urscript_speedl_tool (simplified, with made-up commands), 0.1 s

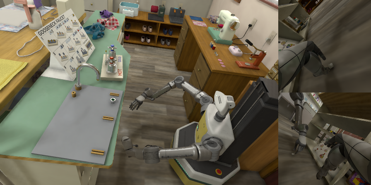R 112 1228 1154, -40 79 -47, -52 -62 -59, 104, tips 9 -10 133, 25 112 135, 6 113 135, -11 113 131. L 49 1430 865, -6 100 -1, 12 0 -99, 18, tips 15 -27 134, 16 -75 135, 7 -47 80, -11 -44 71. Base. Camera 1479, 8 66 75, 99 -12 0

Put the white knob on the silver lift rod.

right: speedl(in_tool([0.000, 0.000, 0.000, 0.00, 0.00, 0.00]), a=5)
right: rq_move(0)
right: set_thumb([0.000, 0.000, 0.000])
right: set_index([0.000, 0.000, 0.000])
right: set_middle([0.000, 0.000, 0.000])
right: set_ring([0.000, 0.000, 0.000])
left: speedl(in_tool([0.005, 0.001, 0.008, -0.01, -0.71, 0.04]), a=5)
left: rq_move(211)
left: set_thumb([0.000, 0.000, 0.000])
left: set_index([0.000, 0.000, 0.000])
left: set_middle([0.000, 0.000, 0.000])
left: set_ring([0.000, 0.000, 0.000])
set_base([0.000, 0.000, 0.00])
